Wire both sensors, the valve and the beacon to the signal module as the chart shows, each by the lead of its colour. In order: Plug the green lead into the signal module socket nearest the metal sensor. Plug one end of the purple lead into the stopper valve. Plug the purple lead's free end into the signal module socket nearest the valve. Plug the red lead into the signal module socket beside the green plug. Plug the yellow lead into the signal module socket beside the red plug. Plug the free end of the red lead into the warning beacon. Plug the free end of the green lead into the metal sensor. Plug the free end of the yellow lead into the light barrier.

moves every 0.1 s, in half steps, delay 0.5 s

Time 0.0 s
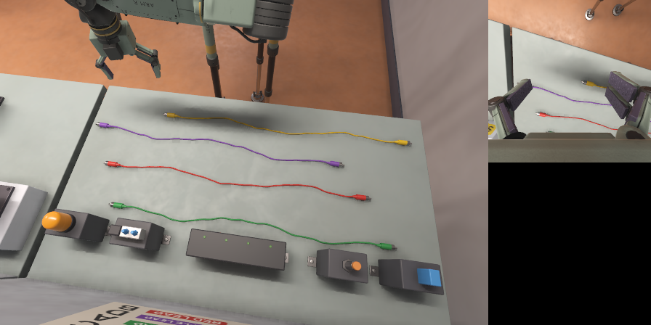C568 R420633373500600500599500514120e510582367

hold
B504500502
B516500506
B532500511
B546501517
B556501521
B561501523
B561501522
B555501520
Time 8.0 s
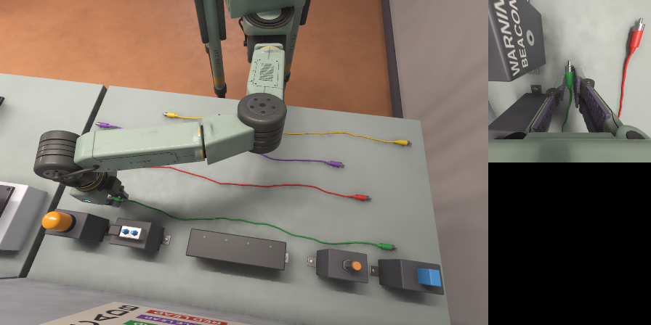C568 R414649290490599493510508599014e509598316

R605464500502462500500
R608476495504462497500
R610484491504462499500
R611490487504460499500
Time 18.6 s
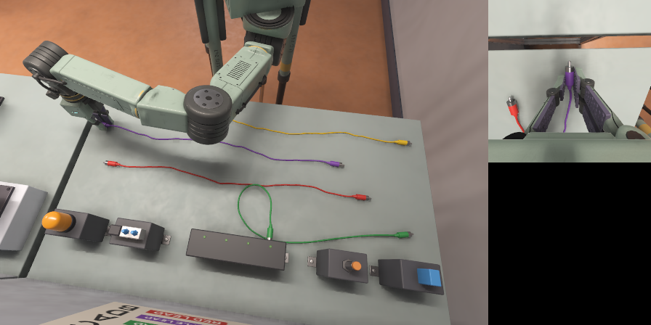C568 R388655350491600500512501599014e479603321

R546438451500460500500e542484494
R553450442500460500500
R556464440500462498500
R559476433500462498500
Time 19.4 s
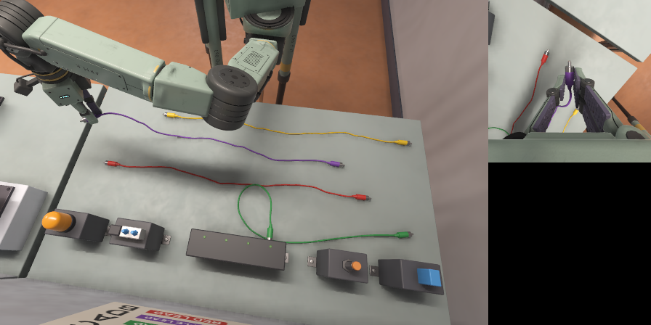C568 R402627334492600496458500591014e493591322

R559512433500462500500
R561520433500462500500
R558528434500462500500
R550540439500462498500
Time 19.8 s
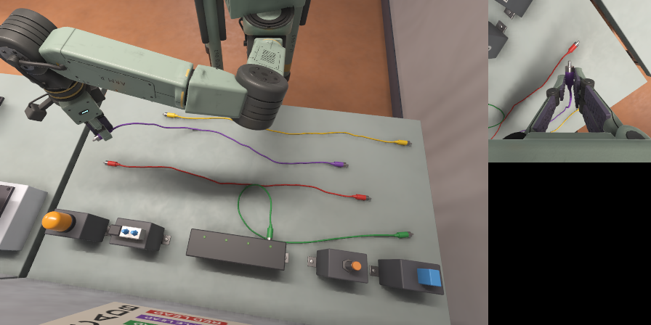C568 R415625320493600494435500576014e506589320

R545552443500462498500
R538566450500462500500
R527574458500462500500e525532489
R514568472498462500500
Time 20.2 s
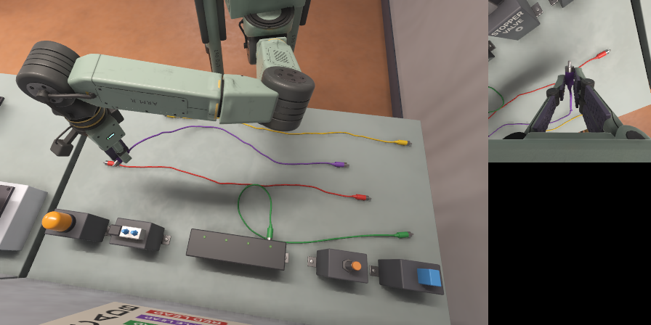C568 R429630304495600493415500553014e518590320

R506554483498464500500
R501530494498478500500
R502510500500492500500
R500500500
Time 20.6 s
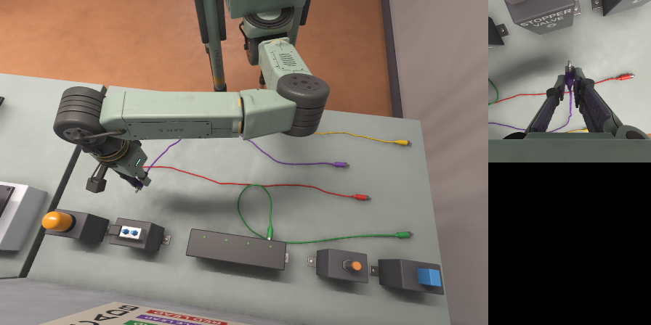C568 R436644295498600492404500527014e524595318

hold
R498500498
R498500486
R496500472502500500500
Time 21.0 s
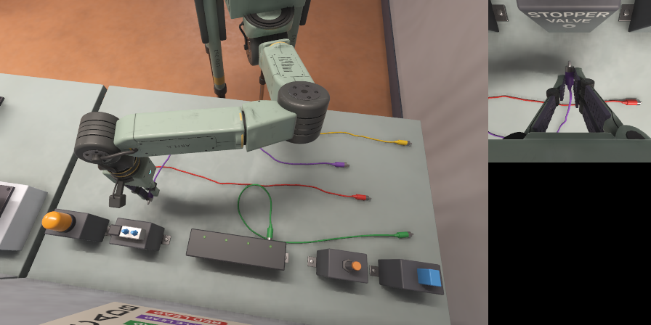C568 R436649293499600491401500514014e525597317

R495500462
R494500458
R495498464
R498498474
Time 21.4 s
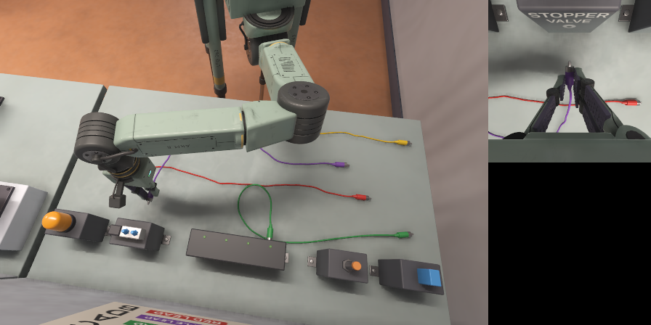C568 R436649292499600491401500514014e524597317

R498500482
R498500484
R498500484
R498500484
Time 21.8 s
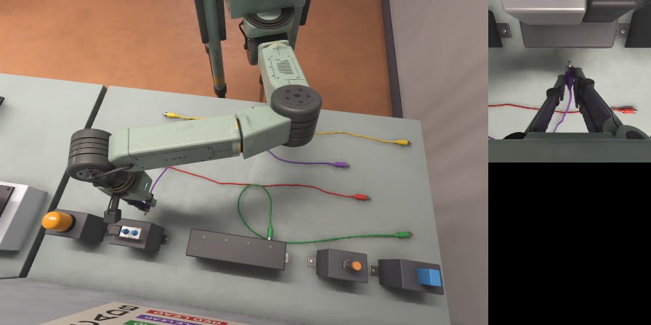C568 R435649284499600492401500514014e521599316

R497500480
R497500478
R497500480
hold
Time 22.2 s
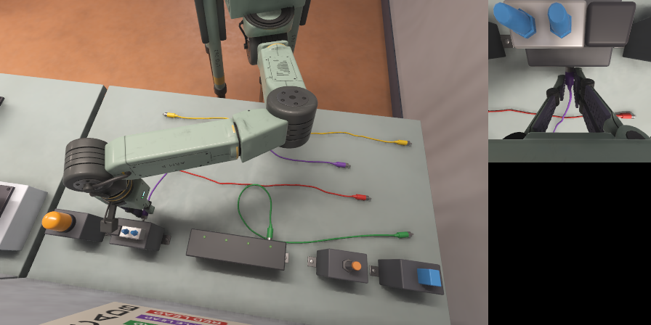C568 R435649281499600492401500514014e520599316

hold
R499500496
R500500502
hold
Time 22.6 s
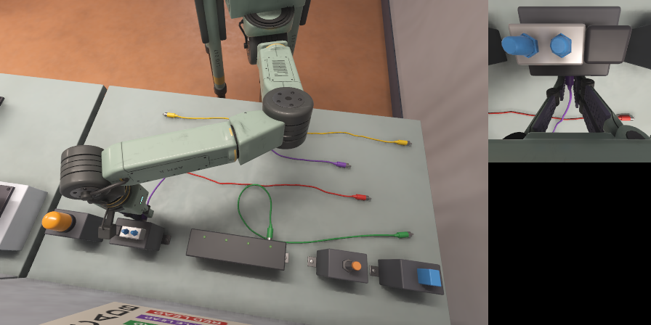C568 R434649279500600493401501514014e518600316

R500498502
hold
hold
hold
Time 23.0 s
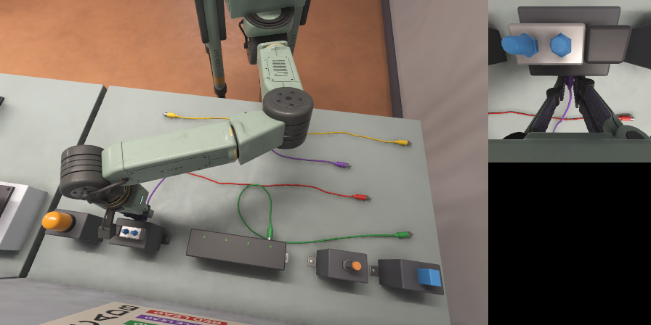C568 R434649279499600492401500514014e519599316

R500498500500500500516
hold
R500498500
R500496502500498500500
R508482515500492500500
R520468532500484500500
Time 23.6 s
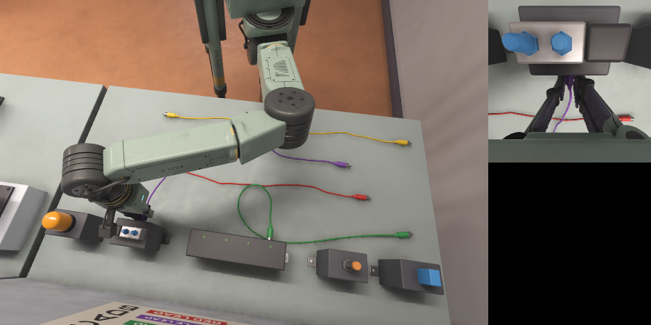C568 R434649279499600492401500514015e519599316

R544460544500476500500
R570460551500470500500e572472522
R589468548500468500500e587498518
R601478545502466500500e596508523
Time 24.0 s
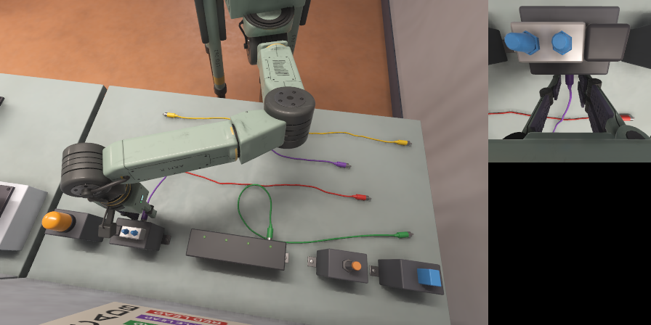C568 R435648280499600492401500512030e520598316

R610488539502466500500e602502535
R612490535502466500500e599492545
R612494533502466500500e596494551
R613498531502466500500e595498558
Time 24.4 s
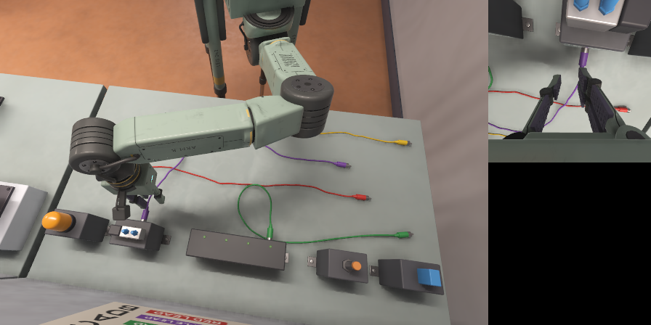C568 R445640289500600491400500495030e533593320

R615502527502466498500e591502562
R614502525502466498500
R614504525502466500500
R614504525502466500500
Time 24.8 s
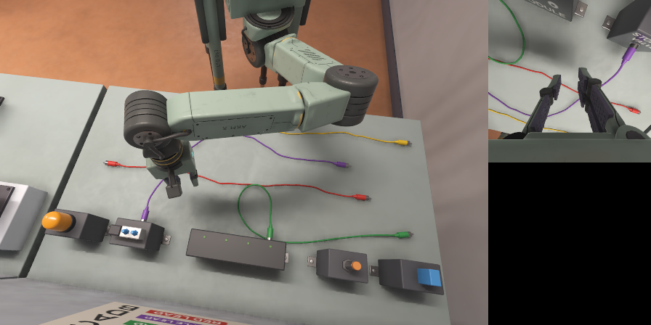C568 R467637297502600491404499471030e554593329

R614504525502466500500
R612504525502466498500
R615504527502466498500e557504595
R617504526502466498500
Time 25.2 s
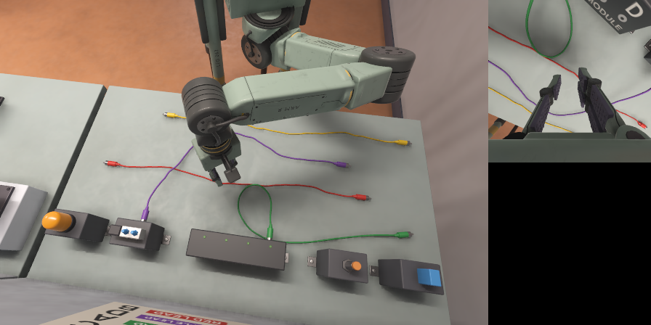C568 R491638302504600492414499449030e573594343

R612504525500468500500
R612504525500468500500
R614506525502466500500
R612508525502466498500
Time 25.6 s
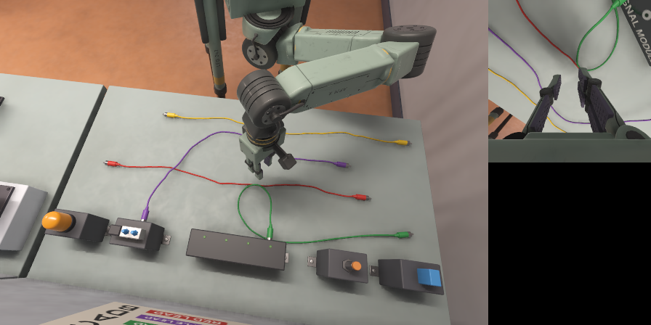C568 R514639308506600493429499430030e587596362

R606516524500466498500
R594524521500468498500e517526564
R567534515502466498500
R540538509502468498500
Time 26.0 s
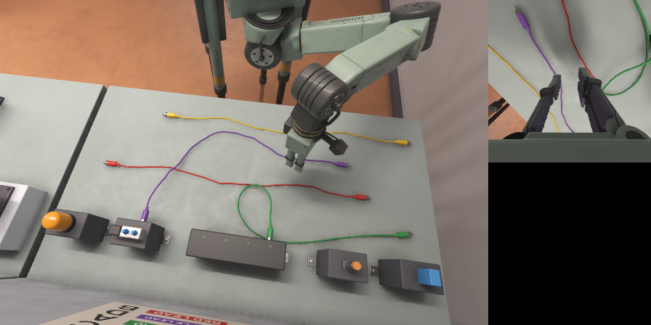C568 R541640314506600495450499413030e596599382

R517524504500480498500
hold
hold
hold
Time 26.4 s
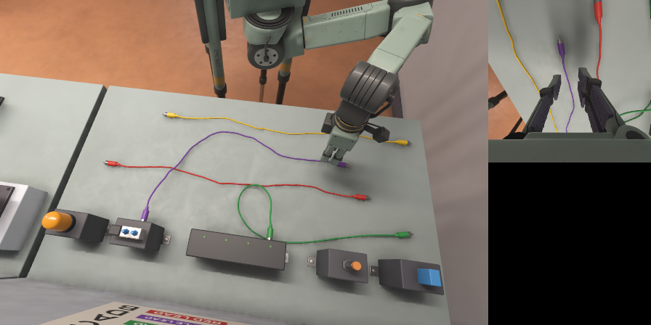C568 R559643318508600497469499405030e600604396

R513516494
R525534491500502500500
R525546491
R513548494500502500500
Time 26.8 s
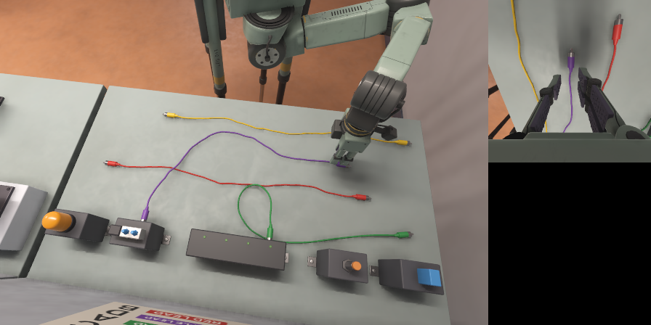C568 R562647318509600498481500402030e600605397

R506540497
R502530500500500500470
R500516500
hold
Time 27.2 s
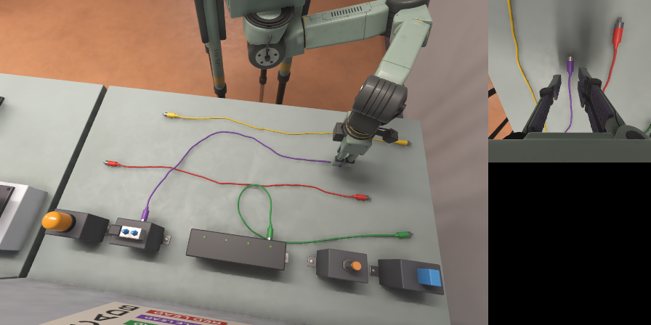C568 R566652317509600498480500402030e601608398

R500502500
hold
hold
R500476498500510500500
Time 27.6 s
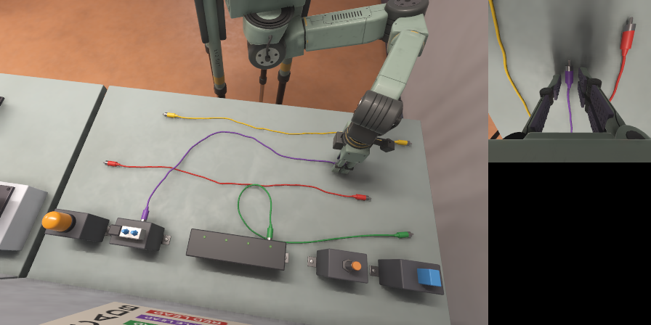C568 R567660317508600498480500402023e601611398

R496450499500520500500e490464501
R485422496500528500500e482438498
R475408493500532500500
R458406486500536500500
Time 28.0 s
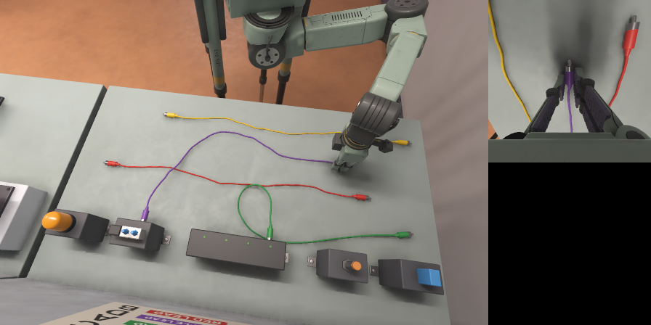C568 R567660317508600498480500402014e601611398

R441412482502538500500
R424428478502536500500
R414442473500534500500
R405458471500536500500
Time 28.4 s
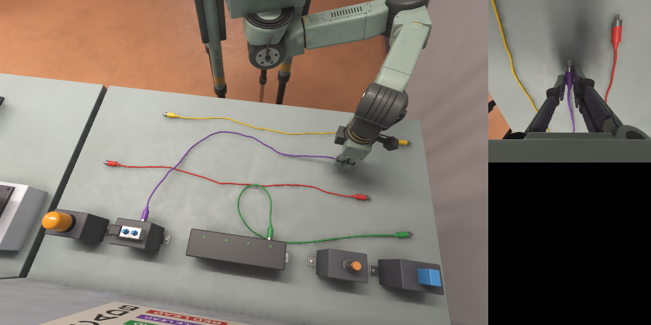C568 R564646316508600496463500407014e599602398

R401470471500536500500e473484419
R399480469500536502500e473500409
R397488468500534502500e467498410
R397496468500534500500e460492417
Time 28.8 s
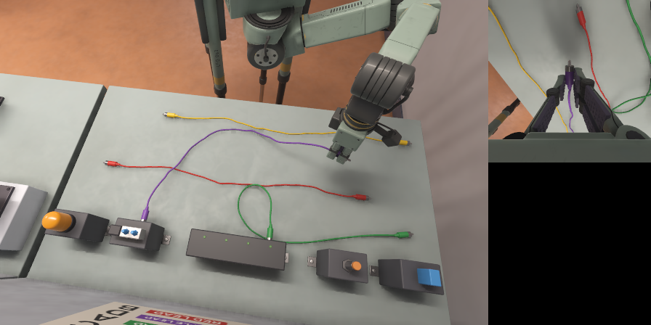C568 R549630311507600495440500420014e594593386

R393502468498536500500
R397506468498536500500
R399512467500536502500
R399520467500536502500
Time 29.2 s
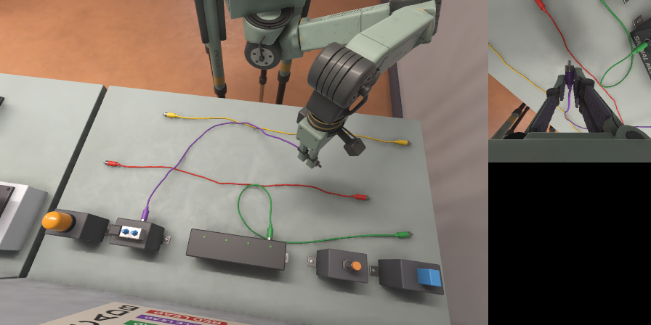C568 R531625306506600494423501436014e588591368

R401526467498536502500
R403538467498536502500
R413552466498536500500e448532432
R429570467498536500500e458540441
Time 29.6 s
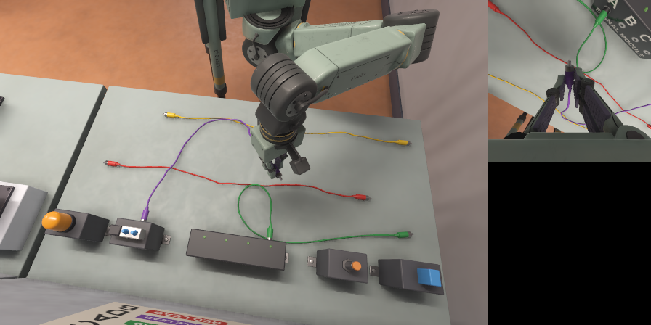C568 R509626299505600492410501457014e577589351

R448578473500536502500e474546455
R471570482500534502500e490544471
R486558488498534502500
R497530494498520502500
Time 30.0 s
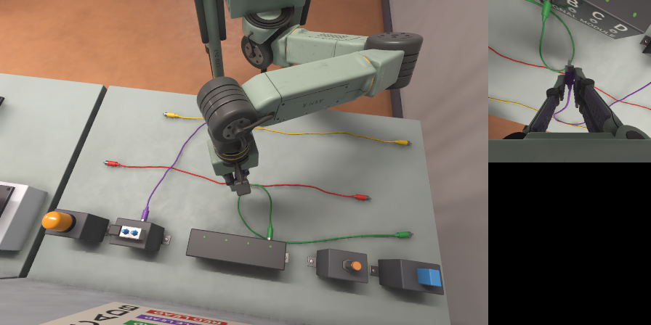C568 R489632293502600492402501482014e564592337

R500510498500508500500
hold
hold
R500500486
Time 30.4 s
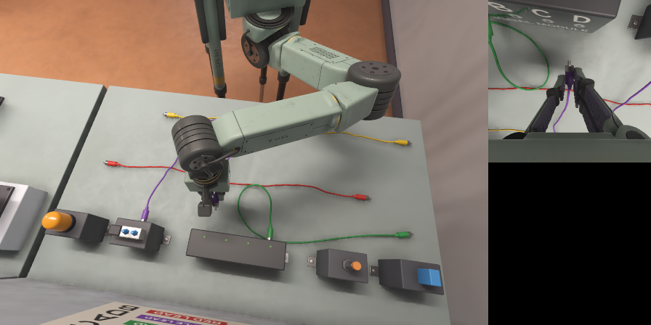C568 R479647288500600492400501508014e561600330

R496500470
R495500460
R493500461
R496500468
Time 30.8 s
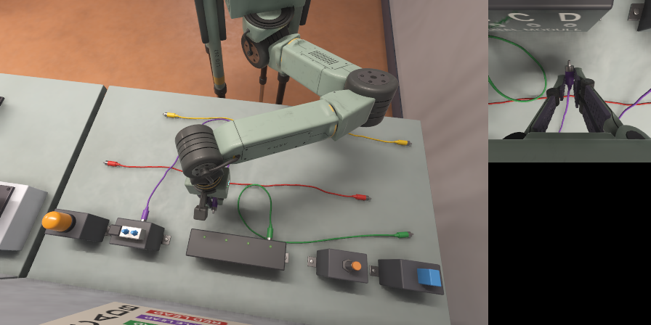C568 R478649287499600492401500514014e561601329

R496500474
R497500480
R498500484
R498500484
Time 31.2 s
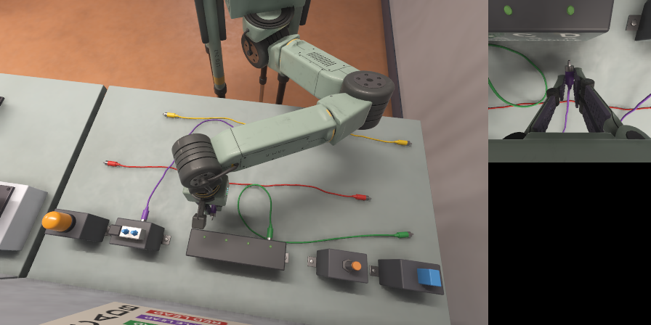C568 R478649280499600492401500514014e557602327

R500500484
R500500482
R499500478
hold
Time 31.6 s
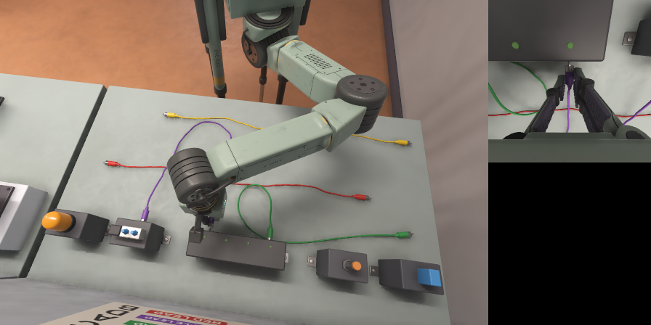C568 R477649276499600492401500514014e555602325

hold
R500502488
R501502492
R502502500
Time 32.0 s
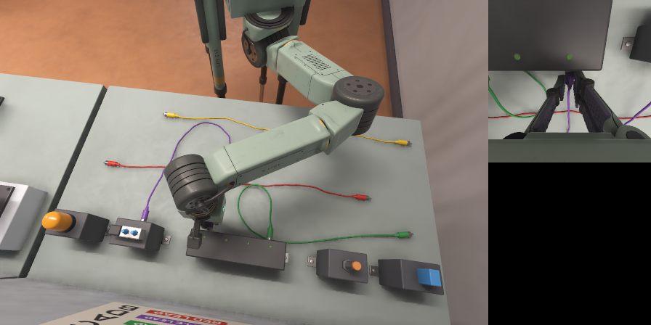C568 R476649273499600493401500514014e553602324

R503500504
hold
hold
hold
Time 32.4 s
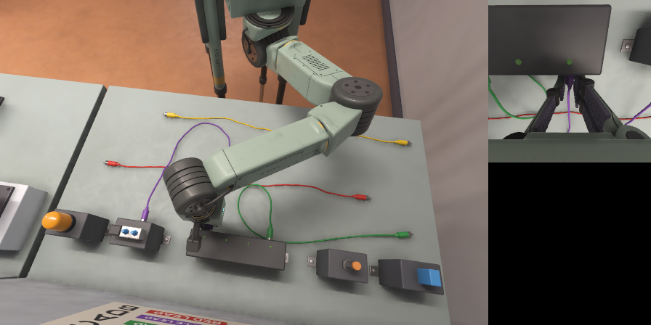C568 R476649273499600493401500515014e553602324

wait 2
R502500500500500500516
hold
R502498500
R501494504500498500500
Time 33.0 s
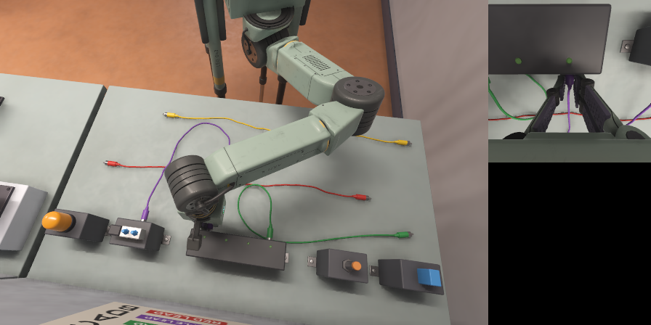C568 R476649274499600491401500514014e554602325

R506480517500492500500
R518468532500484500500
R542462539500474500500
R562464540500466500500
R575470534502462500500
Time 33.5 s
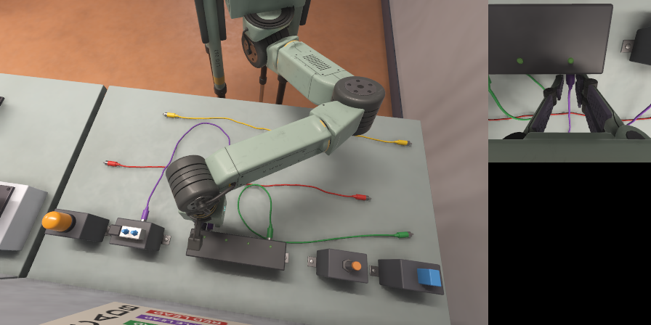C568 R477649273499600491401500514029e554602325

R583478529502462500500e555490549
R586488523502462500500
R590492520502462500500
R589494516500462500500
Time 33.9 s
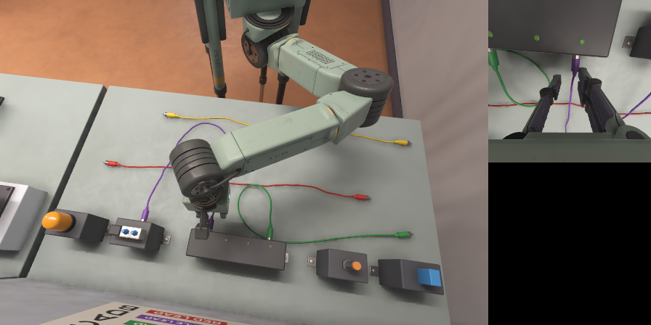C568 R485642281500600491400500497030e561597332

R591496514500462500500
R588500512502464500500
R588502512502464500500
R590504510502464498500
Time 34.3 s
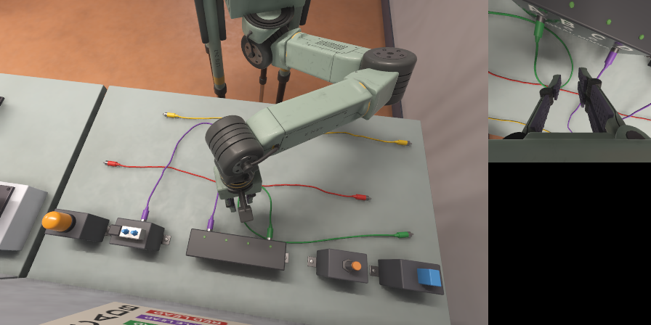C568 R500639285502600491404500473030e573595343

R590504508500462498500
R590504508500462500500e529506549
R592504510500462500500e529510549
R592504510500462500500
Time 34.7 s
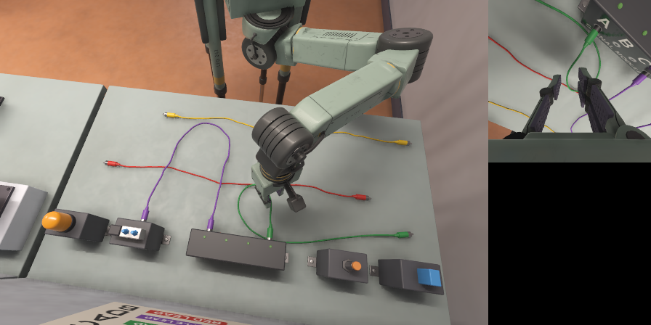C568 R519638288504600492414499448030e582595355

R592504510500462498500
R588506508502464498500
R588508508502462500500
R590516508500462500500
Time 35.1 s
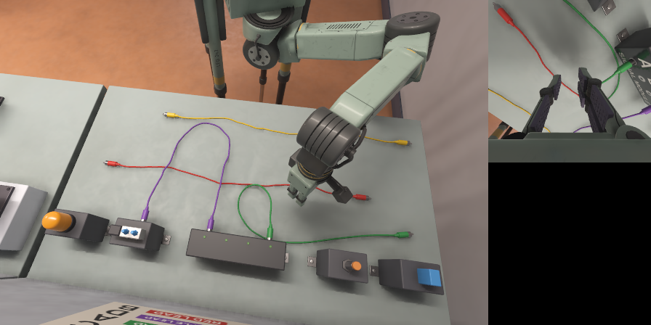C568 R540639290506600494434499425030e589596365

R582526509500462498500
R559534506500464498500
R539538505500464498500
R518524502500478500500
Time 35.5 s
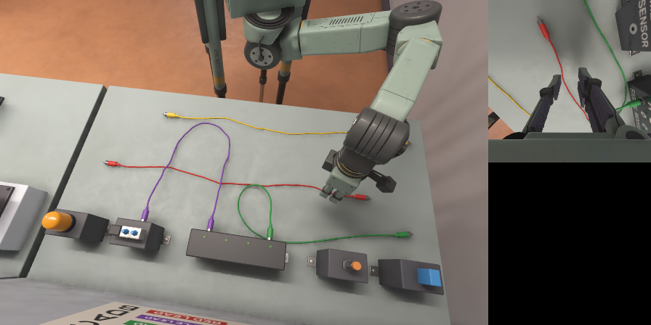C568 R558640292507600497457500410030e593596374

hold
R498500500
hold
hold
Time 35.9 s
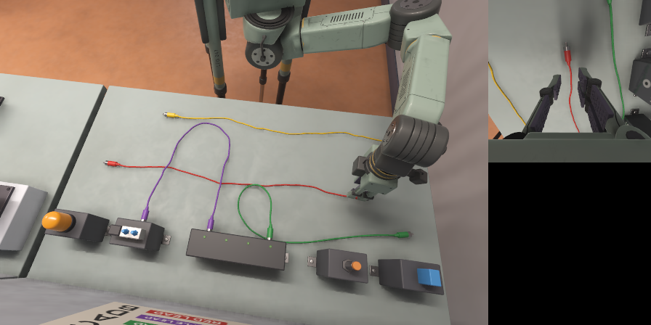C568 R571646293508600498479500402030e595598379

hold
R513516494
R525532491
R523544493500500498500
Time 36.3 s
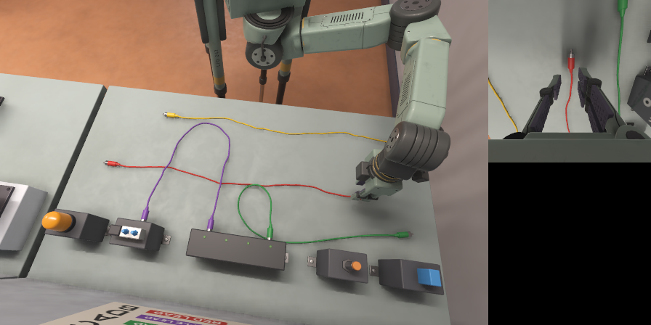C568 R572648294508600499486500401030e595598380

R514544496
R506538499
R502530500498500500470
R500516500
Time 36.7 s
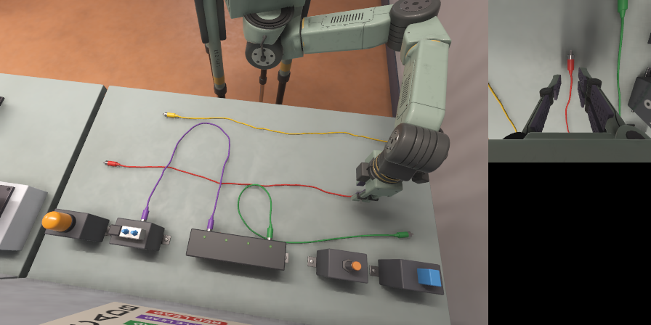C568 R575651293508600499486500401030e596600379

R500508500500500500500
hold
hold
R498476500500510500500
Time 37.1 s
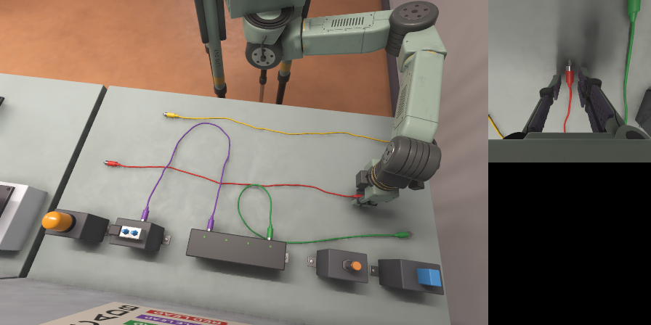C568 R577659292509600499485500401029e597604380

R496450499500520500500
R490422499500528500500e492478497
R480408499500536500500
R463406497500540500500
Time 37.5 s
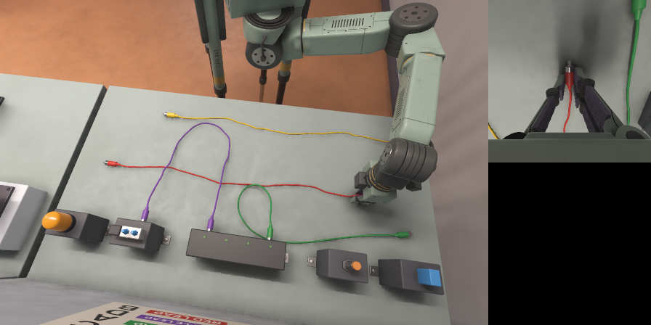C568 R577660292509600499485500401014e597604380

R449410495500542500500
R433426495502542500500
R421440495502542500500
R408454492500542500500
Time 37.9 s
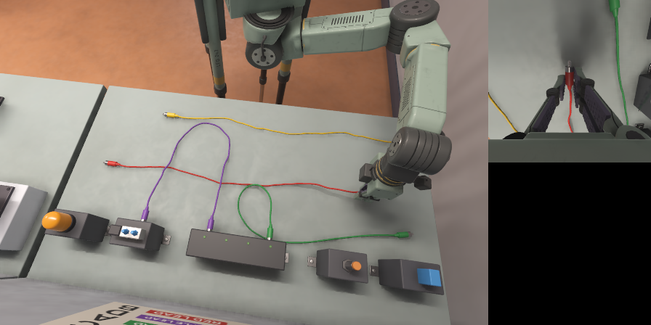C568 R575646292509600497467500406014e595600379

R402468493500540500500
R398482494500540502500
R398492492500540502500
R398500492500540502500
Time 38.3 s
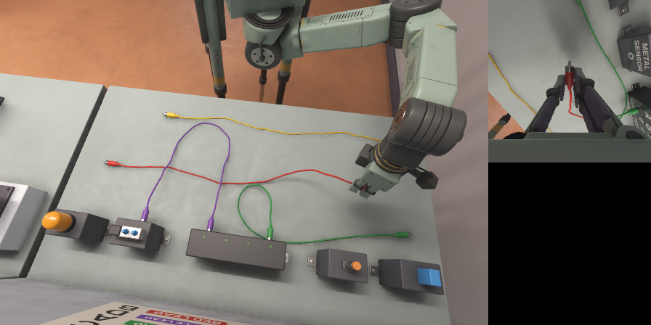C568 R562630291508600494440500420014e591593375

R398508492500540500500e474508443
R398516492500542500500
R402526489500542502500
R407540486500540502500
